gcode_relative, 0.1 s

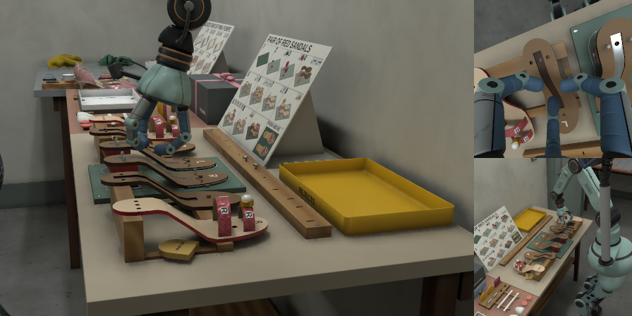R 327 -151 111, -31 -3 -95, 72 65 -26, 24, tips 0 -22 133, 16 9 133, -16 10 133. Base. Camera 191 -1159 377, 27 92 -27, 96 -28 1

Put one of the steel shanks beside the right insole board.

G91 G1 X-2.9 Y17.0 Z-0.2 A-1.5 B-1.6 C-6.1 S20.7
M100 (index) -1.4 -0.3 -0.5
M100 (middle) 0.7 -0.9 -0.5
